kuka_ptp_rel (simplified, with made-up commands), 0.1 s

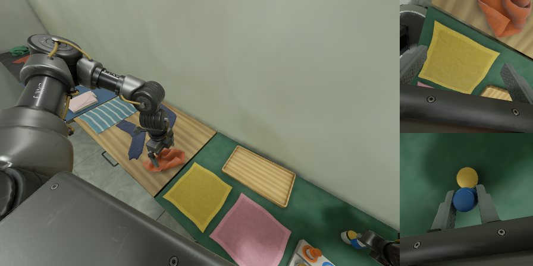R joints 65 70 -112 105 -24 -39 -51, 452 -503 120, 44 -17 -88, -35 -94 0, 30. L joints 102 49 -124 127 -66 -8 74, 401 330 260, 0 0 -100, 100 0 0, 110. Torso joints 922. Base. Head 25 48. Camera 122 33 816, 61 28 -75, 42 -91 0

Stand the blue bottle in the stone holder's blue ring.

R: PTP_REL {A1 -1.85, A2 0.50, A3 -0.49, A4 3.63, A5 2.01, A6 -3.73, A7 -0.34}
R: GRIP(25.8)
L: PTP_REL {A1 -0.02, A2 -0.02, A3 0.00, A4 -0.10, A5 0.02, A6 0.04, A7 -0.07}
